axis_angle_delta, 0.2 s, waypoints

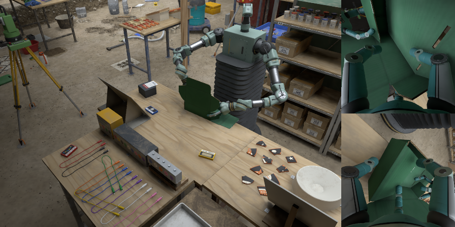R 495 -90 857, -25 34 -91, -15 91 38, 92, tips 0 -56 147, 44 27 147, -46 29 147. L 522 94 825, 40 -82 -41, -53 16 -83, 81, tips 0 37 146, 42 -24 146, -54 -26 147. Base. Camera 1853 1063 2030, -55 -58 -60, -70 71 -4

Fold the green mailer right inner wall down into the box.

right position: 2.1 -0.5 0.3; rotation: -0.37 -0.75 -0.55 11.8; gripper: 9.4; thumb: 0.0 -0.1 0.0; index: 0.4 0.0 0.0; middle: -0.1 -0.3 0.1
left position: -0.1 0.1 -1.5; rotation: -0.61 -0.61 -0.50 2.0; gripper: 8.3; thumb: 0.0 1.2 0.1; index: 0.0 0.0 0.0; middle: 1.0 0.2 0.0
base: 0.0 0.0 0.0
